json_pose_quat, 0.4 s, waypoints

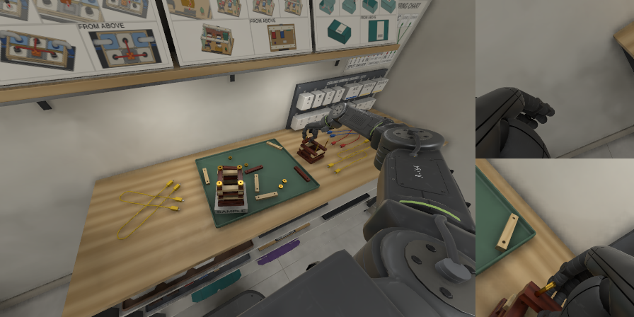R 549 -612 89, 0 0 -100, 99 11 0, 11, tips 12 28 104, 20 51 105, 5 51 105, -9 35 47, -18 35 43. L 401 519 204, 0 0 -100, -97 -26 0, 81, tips 13 10 103, 18 -89 104, 3 -90 105, -11 -90 102, -24 -88 86. Base. Head -25 44. Camera 127 -35 563, 65 -30 -69, -42 -91 0
{"right": {"position": [0.549, -0.612, 0.089], "rotation": [0.000, -0.668, -0.744, 0.001], "gripper": 0.011, "thumb": [0.012, 0.028, 0.104], "index": [0.020, 0.051, 0.105], "middle": [0.005, 0.051, 0.105], "ring": [-0.009, 0.035, 0.047], "little": [-0.018, 0.035, 0.043]}, "left": {"position": [0.401, 0.519, 0.204], "rotation": [0.001, -0.793, 0.610, 0.000], "gripper": 0.081, "thumb": [0.013, 0.010, 0.103], "index": [0.018, -0.089, 0.104], "middle": [0.003, -0.090, 0.105], "ring": [-0.011, -0.090, 0.102], "little": [-0.024, -0.088, 0.086]}, "base": [0.000, 0.000, 0.000], "head": [-0.435, 0.767]}

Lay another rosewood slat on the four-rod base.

{"right": {"position": [0.548, -0.612, 0.074], "rotation": [-0.001, -0.669, -0.743, 0.001], "gripper": 0.000, "thumb": [0.015, 0.046, 0.097], "index": [0.018, 0.042, 0.102], "middle": [0.004, 0.043, 0.101], "ring": [-0.009, 0.036, 0.047]}}
